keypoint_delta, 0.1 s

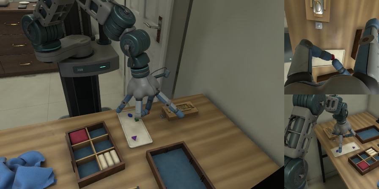R 48 445 491, 21 97 -14, -35 -5 -94, 8, tips 0 -13 128, 120 0 142, 0 14 128, -119 0 143. Camera 512, 4 59 81, 100 -6 0

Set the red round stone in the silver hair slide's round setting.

R515489527535485484538486493t500501499i500500500m500498498r500500500
